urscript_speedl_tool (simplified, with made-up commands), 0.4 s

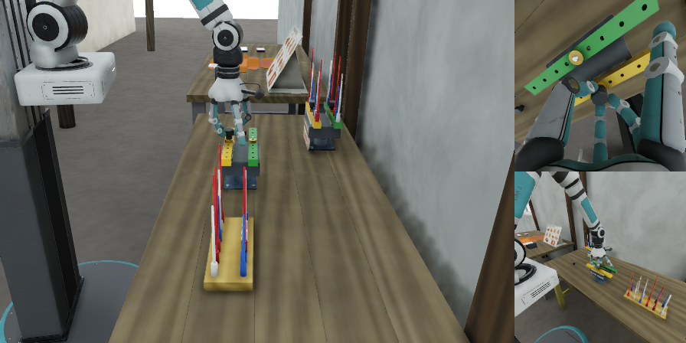R -72 407 1152, 0 100 0, -100 0 -7, 23, tips 0 -19 146, 102 -33 138, 12 16 146, -12 16 146, -94 -30 143. Base. Camera 561, 1 42 91, 100 -2 0

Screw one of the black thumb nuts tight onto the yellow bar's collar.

speedl(in_tool([-0.002, 0.000, 0.000, 0.00, 0.00, -0.41]), a=5)
rq_move(217)
set_thumb([0.000, -0.016, 0.007])
set_index([0.000, 0.000, 0.000])
set_middle([0.009, 0.012, 0.005])
set_ring([-0.006, 0.012, 0.005])
set_little([0.000, 0.000, 0.000])
set_base([0.000, 0.000, 0.000])
